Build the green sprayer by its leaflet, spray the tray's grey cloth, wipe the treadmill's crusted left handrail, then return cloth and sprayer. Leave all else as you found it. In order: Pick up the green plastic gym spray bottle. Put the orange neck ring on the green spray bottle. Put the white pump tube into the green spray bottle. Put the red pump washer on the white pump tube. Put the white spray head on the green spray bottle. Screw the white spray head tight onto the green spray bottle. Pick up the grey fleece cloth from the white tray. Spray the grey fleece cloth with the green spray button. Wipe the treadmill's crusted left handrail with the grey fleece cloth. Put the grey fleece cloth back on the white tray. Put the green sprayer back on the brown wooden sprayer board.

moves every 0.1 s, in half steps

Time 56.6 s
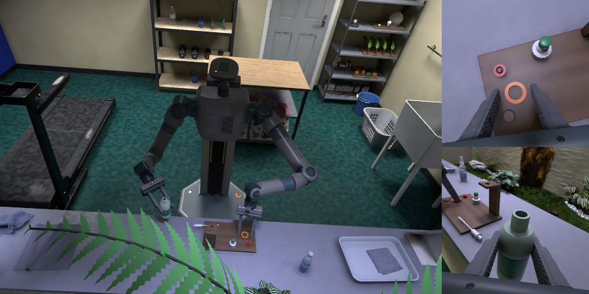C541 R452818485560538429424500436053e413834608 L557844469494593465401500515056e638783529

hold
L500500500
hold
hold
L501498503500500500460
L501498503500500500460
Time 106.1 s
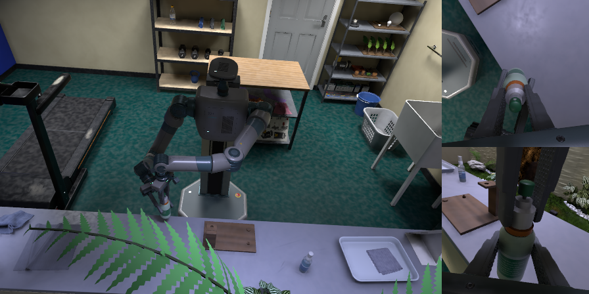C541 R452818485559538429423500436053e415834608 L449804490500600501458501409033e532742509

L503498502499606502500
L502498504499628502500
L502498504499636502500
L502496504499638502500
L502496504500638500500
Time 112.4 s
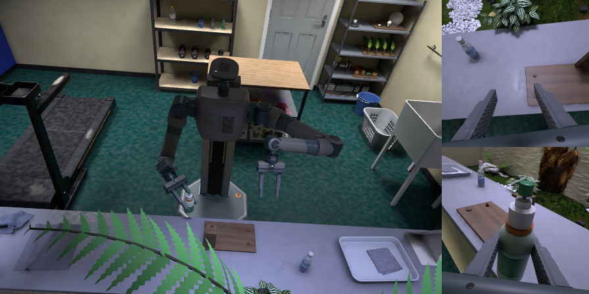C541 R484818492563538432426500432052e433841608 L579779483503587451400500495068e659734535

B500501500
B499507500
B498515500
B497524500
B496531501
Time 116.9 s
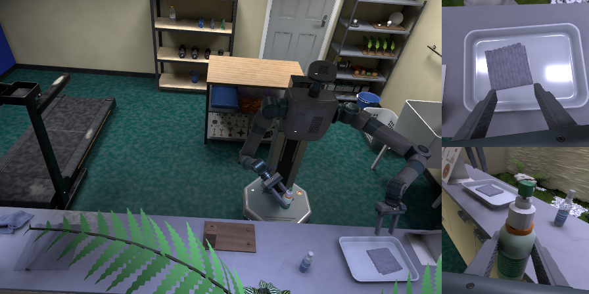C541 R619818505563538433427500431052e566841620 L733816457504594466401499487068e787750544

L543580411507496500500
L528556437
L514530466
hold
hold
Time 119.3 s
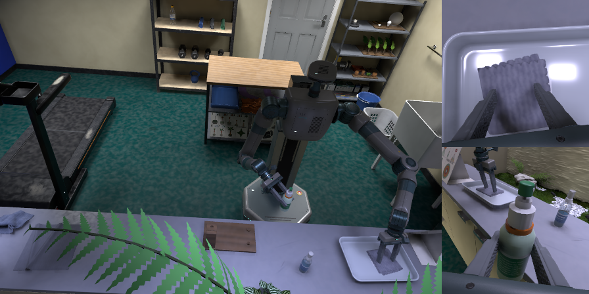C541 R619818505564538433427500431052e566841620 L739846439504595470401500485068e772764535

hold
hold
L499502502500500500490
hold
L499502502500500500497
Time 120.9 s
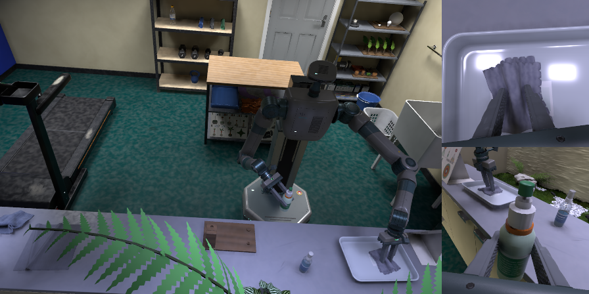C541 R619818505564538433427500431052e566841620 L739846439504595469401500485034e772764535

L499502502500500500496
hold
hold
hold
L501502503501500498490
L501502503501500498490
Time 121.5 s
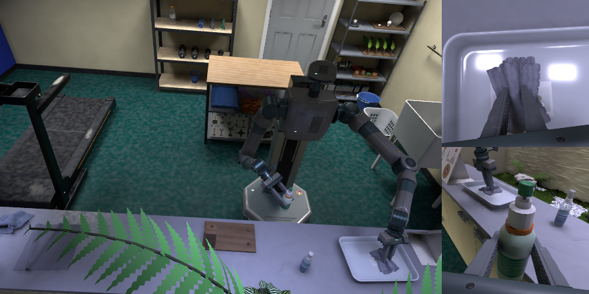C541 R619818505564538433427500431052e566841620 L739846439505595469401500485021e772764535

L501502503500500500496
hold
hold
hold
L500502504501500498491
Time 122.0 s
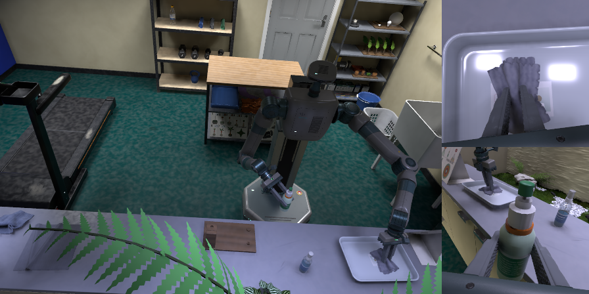C541 R619818505564538433427500431052e566841620 L739845439504595469401500485013e772764535

L500502504501500498491
L498504503500500500493
L499504502500500500493
L501504503500500500494
L501504503500500500494
L500504504500500500494
hold
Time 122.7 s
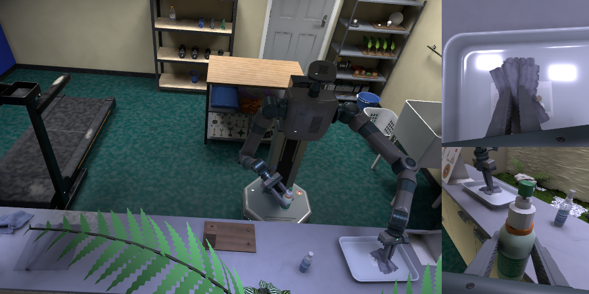C541 R619818505564538433427500431052e566841620 L739845439504595469401500485012e772764535

hold
L499492502e496490495
L499480502
L498460503
L498440506
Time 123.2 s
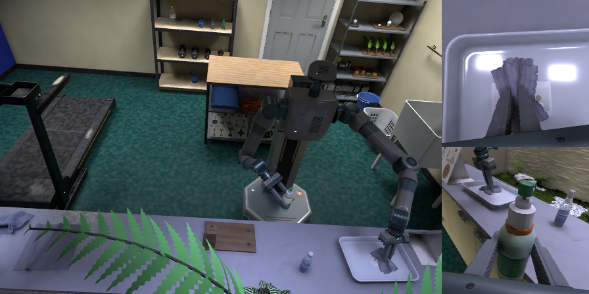C541 R619818505564538433427500431052e566841620 L739843439504595469401500485011e773762535

L498414515
L496394526
L490380534
L479378541502504501500
L453394544500512507500
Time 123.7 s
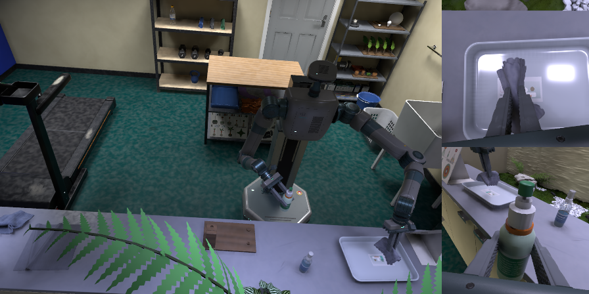C541 R619818505564538433427500431052e566841620 L738822443504595469401499485011e779753537

L423416546499522513500
L393442545496532521500
L369458545493540526500
L358468545489544529500e504510505
L353468544486544529500e501514503
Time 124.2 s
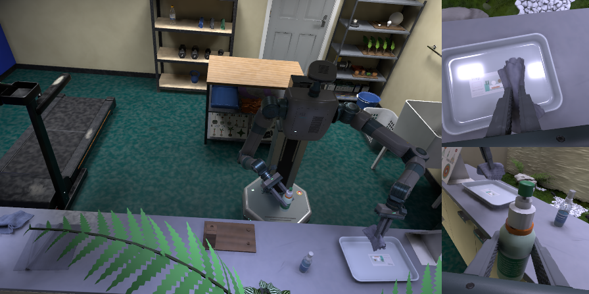C541 R619818505564538433427500431052e566841620 L717810452485593466401486507011e782750540

L352468543483544530500e499516502
L351466545481544530500
L351466545478544531500
L352468546476542530500
L353466544472540529500
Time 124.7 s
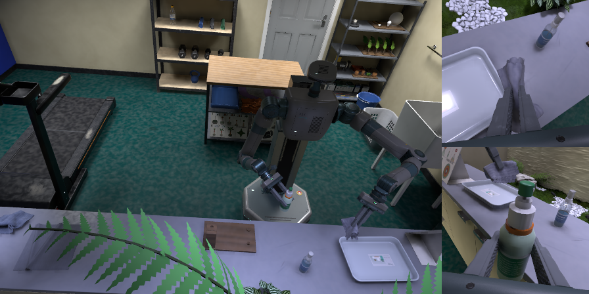C541 R619818505564538433427500431052e566841620 L686803461456582464413470538011e782755540

L353466544470538528500
L353464544467536529500
L355464545467536529500e468544487
L357464546466534528500e464546486
L357462546463532529500e456550484
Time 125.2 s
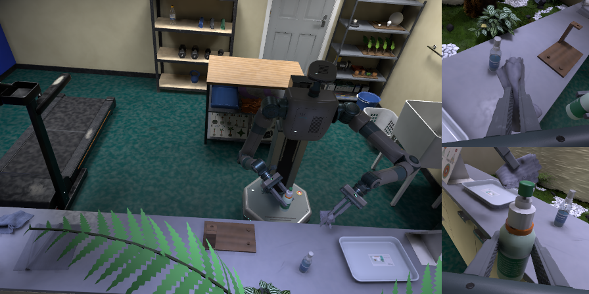C541 R619818505564538433427500431052e566841620 L656797470432563462433466566011e776763537

L358462547461530527500
L358460547460528529500
L360460548458526528500
L360460548456522529500e424580489
L361460547456520529500e412588493
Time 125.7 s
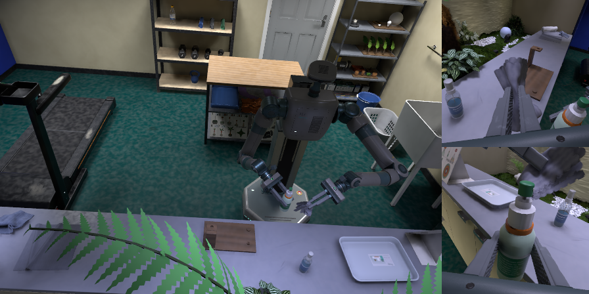C541 R619818505564538433427500431052e566841620 L627789480415537463453477585011e763778534

L363460548456518529500e403592500
L366464550456516529500e396598507
L376466554457512527500e394600518
L405478563465508521500e408604536
L438492572477504514500e426606557
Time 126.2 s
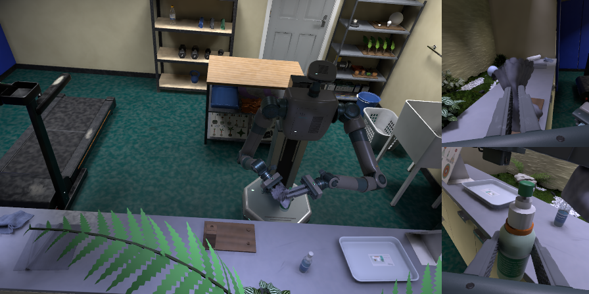C541 R618818505564538433427500431052e566841620 L600782490407509465465496594011e742798537

L470506581e447606575
L488514582e460598581
L499512561496500502500e476568560
L500508533e490534531
Le499508509
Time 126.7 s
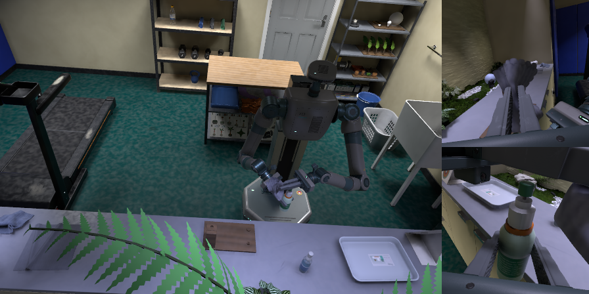C541 R618818505564538433427500431052e566841620 L596784504406504465465499594011e733816551

L501498503498502499500
hold
L502498504
hold
hold
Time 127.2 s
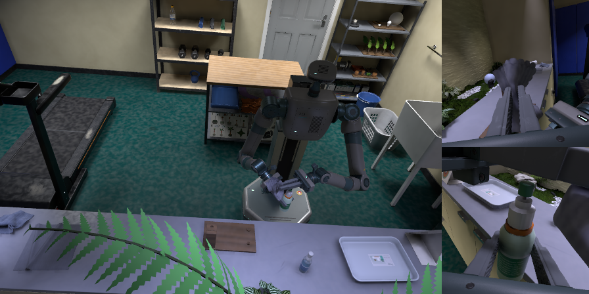C541 R618818505564538433427500431052e566841620 L596785504406504465465499594011e734816551

hold
L502500504
hold
L502500504497502501500
hold
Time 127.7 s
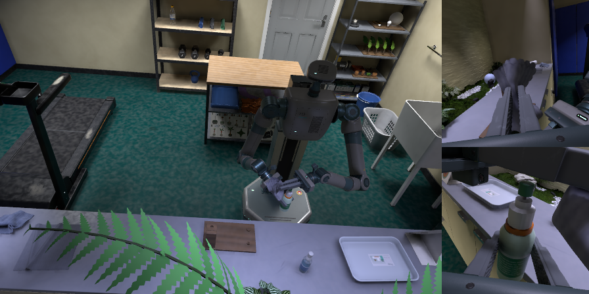C541 R618818505564538433427500431052e566841620 L597785504406504466466500594011e734816551

hold
hold
L501524506
L502546508e503522528
L502546508e502524530
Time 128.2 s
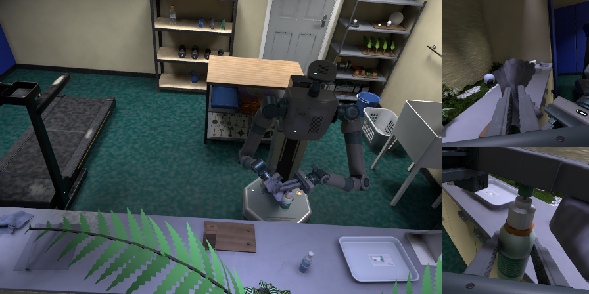C541 R618818505564538433427500431052e566841620 L597788504406503466466500594011e735817553

L501522506e497516519
L501488506
L500464504
L500464504
L501478503
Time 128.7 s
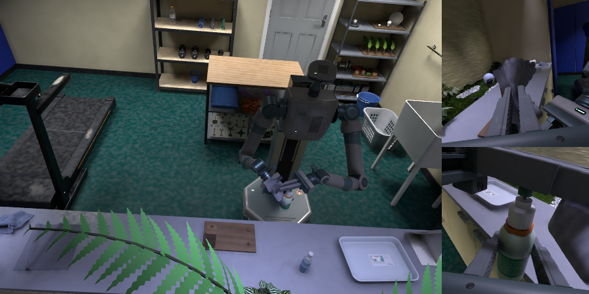C541 R619818505564537433427500431052e567841620 L597787505406504466466500594011e733819554

L502512501
L503538502
L502540504
L501520503
L501488503
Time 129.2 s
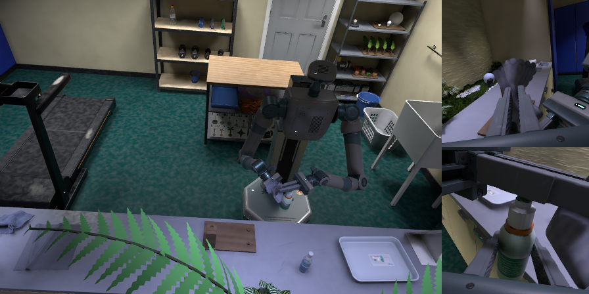C541 R619819505563538433427500431052e567841620 L597790505406504466466500594011e734820556

L501464503
L501462503
L501478503
L501512503
L501538503
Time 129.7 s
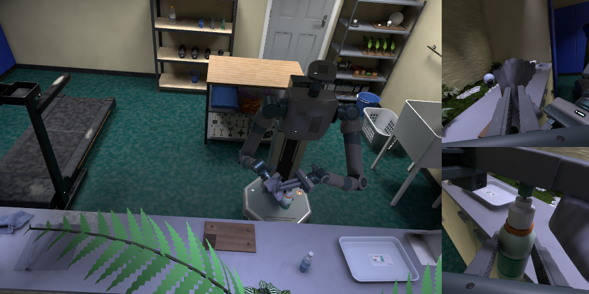C541 R618818505564538433427500431052e566841620 L597787505406504466466500594011e732819555

L501538503
L503520502
L502488504e501494491
L501466503e496488483
L501464503e495488482
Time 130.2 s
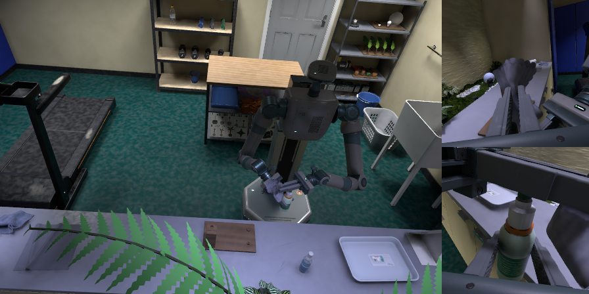C541 R619818505564538433427500431052e567841620 L597788505406504466466500594011e733820555

L501476503e499492487
Le501494491
hold
L501494503
hold
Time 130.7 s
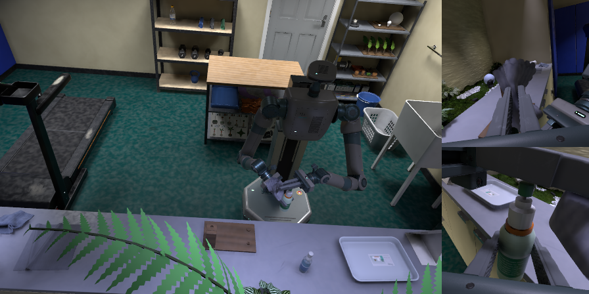C541 R618818505564538433427500431052e566841620 L597786505406503466466500594011e732819554

hold
hold
L501496503
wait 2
L501484503
L501468503498500499500
L503444502499500497500e489478472
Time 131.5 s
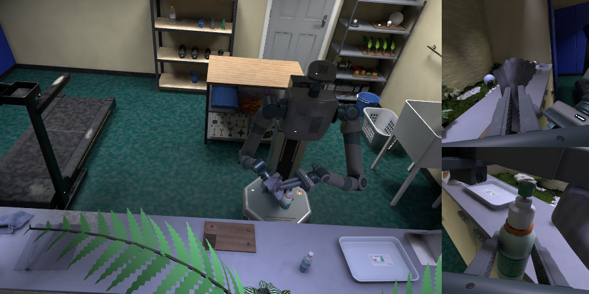C541 R618818505564538433427500431052e566841620 L597784505406503466466500594011e732819553

R501500506 L504430500502500497500e487470461
R506514525500496500500 L514428497511498490500e486460451
R508530548500490500500 L525436494520494484500e485452445
R510542566500486500500 L539452491531488474500e485440438
R511544571500486500500 L548466488537482469500e485428431
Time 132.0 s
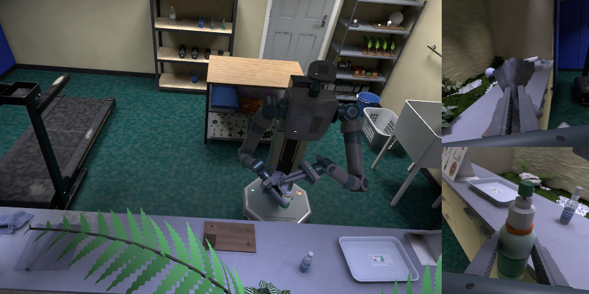C541 R619822511566538435430500428052e565840627 L600771503408515464462493592011e728811544

R513546572500486500500 L557476484543476463500e480416423
R513544570500486500500 L563480483545470462500e475406420
R509532549 L570482480546464461500e470398421
R506516528500494500500 L571482481544460461500e465390425
L573480482542456460500e465380428
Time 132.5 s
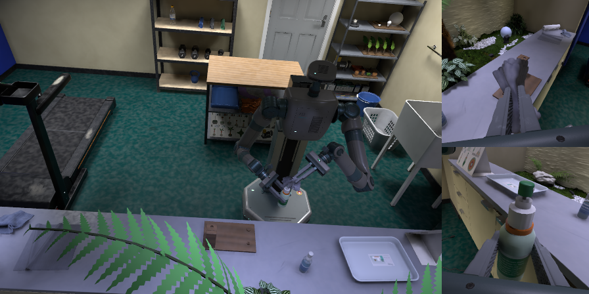C541 R622830523571538441436500423052e562838640 L613767499425549456441479578011e723793529

L575480483539452461500e480360428
R501498503 L576478482534448462500e494340432
L577476483531444463500e503330440
L578474481525442464500e504328453
L580472482521440464500e501332465
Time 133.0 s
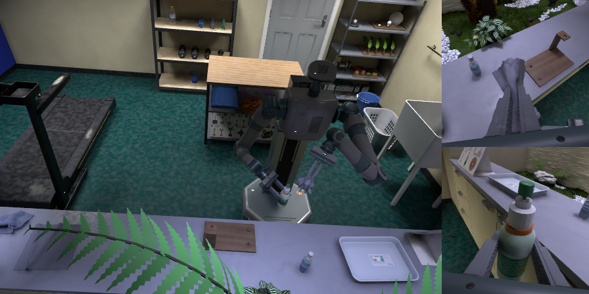C541 R622831523571538441436500423052e561838640 L628763495459577450413483546011e722761516

L580470482515440465500e498338477
L576470485512442467500e492352486
L556478491506458475500e492398495
Re500504496 L531486496503476488500e494444498
L512494500500490496500
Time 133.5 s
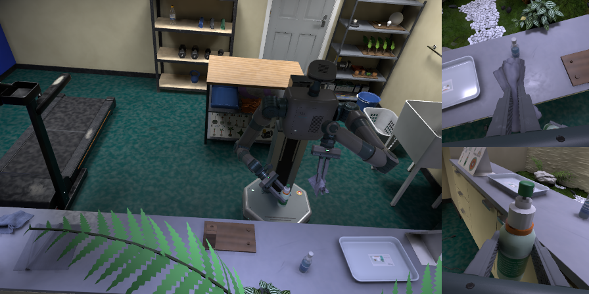C541 R622831523572538441436500423052e562837640 L641758492493585448401500513011e721735513

hold
L503498502
L502498504500498500500
hold
hold
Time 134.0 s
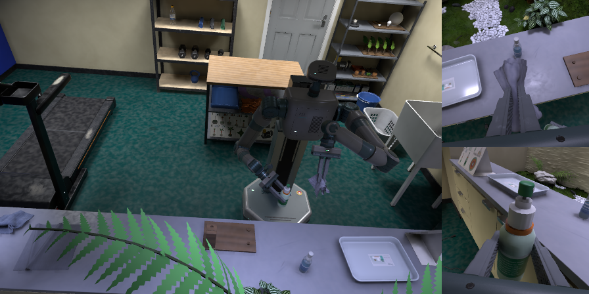C541 R622830523572538441436500423052e562838640 L641758492494586448401500512011e721734513

L502498501
hold
R502498501
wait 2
R503498502 B500499498
B500497494
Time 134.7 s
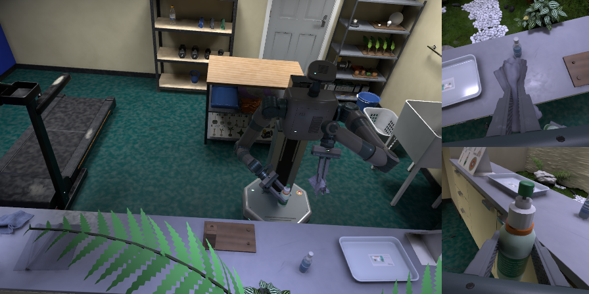C541 R621831523571538441436500423052e561838640 L641758492494586449401500512011e720734513

R502498501 B500494487
B499491480
B499488473
B499484467
B498481460
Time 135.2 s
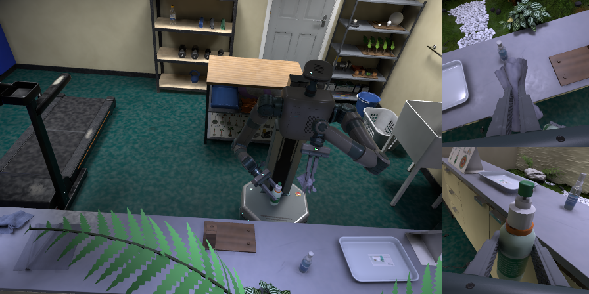C541 R607831526566538436430500428052e557838648 L624758494490586449402500520011e705734508

L499498502501498498500 B498479454
L500498504 B498477448
B497474442
L501498503498500499500 B496471437
B496469433
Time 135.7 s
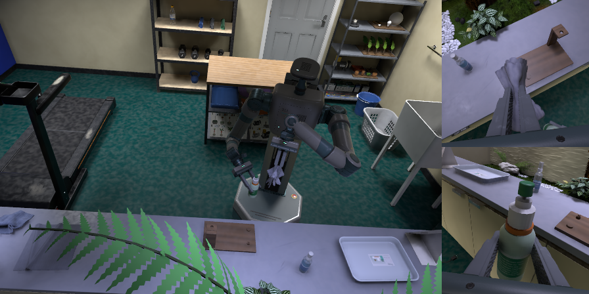C541 R573831540552538424417500444052e548838669 L583758504481586453407500538011e664734503

B496467428
B496466424
L501498503500502500500 B496465421
B495463419
B495462417
